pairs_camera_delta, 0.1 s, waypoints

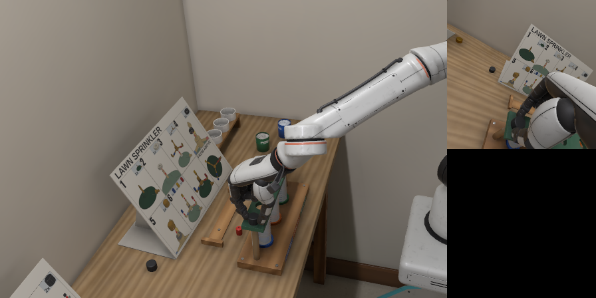R 73 166 1282, 9 82 57, -82 -26 51, 8, tips 18 46 176, 23 86 178, 9 64 89, -15 61 80, -31 59 72. Base. Camera 1046, -9 -82 -57

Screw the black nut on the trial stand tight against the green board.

position x=+1 y=-1 z=+0 rotation rx=+0.2 ry=+1.6 rz=+1.1 grip=-8 thumb thumb_x=+8 thumb_y=+27 thumb_z=-9 index index_x=+4 index_y=-25 index_z=-10 middle middle_x=+0 middle_y=+0 middle_z=+1 ring ring_x=+0 ring_y=+0 ring_z=+0 little little_x=+1 little_y=+0 little_z=+1 | base forward=+0 left=+0 turn_left=+0.0
